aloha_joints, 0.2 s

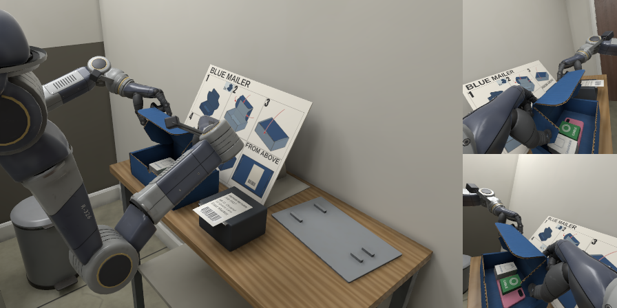R joints 15 22 -17 92 63 -72 -30, 516 -27 951, 4 59 -81, 69 57 45, 33, tips 15 14 124, 15 79 126, 6 44 74, -10 40 66, -22 39 60. L joints 55 36 -51 84 89 -73 -39, 518 153 954, 3 -59 -80, -67 58 -45, 32, tips 15 -14 124, 15 -79 125, 6 -43 74, -10 -40 66, -21 -39 60. Torso joints 590. Base. Camera -7 -762 1402, 58 67 -46, 76 -64 4
[0.957, 0.627, -0.888, 1.475, 1.551, -1.280, -0.684, 0.34, 0.015, -0.014, 0.124, 0.015, -0.079, 0.125, 0.006, -0.043, 0.074, -0.010, -0.040, 0.066, -0.021, -0.039, 0.060, 0.262, 0.389, -0.293, 1.607, 1.091, -1.262, -0.531, 0.34, 0.015, 0.014, 0.124, 0.015, 0.079, 0.126, 0.006, 0.044, 0.074, -0.010, 0.040, 0.066, -0.022, 0.039, 0.060, 0.590, 0.000, 0.000, 0.000]

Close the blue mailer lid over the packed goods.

[1.038, 0.467, -0.880, 1.529, 1.557, -1.268, -0.943, 0.33, 0.016, -0.015, 0.125, 0.015, -0.079, 0.125, 0.006, -0.043, 0.074, -0.010, -0.040, 0.066, -0.021, -0.039, 0.060, 0.281, 0.239, -0.282, 1.666, 1.159, -1.162, -0.803, 0.33, 0.017, 0.015, 0.125, 0.015, 0.079, 0.126, 0.006, 0.044, 0.074, -0.010, 0.040, 0.066, -0.021, 0.039, 0.060, 0.590, 0.000, 0.000, 0.000]
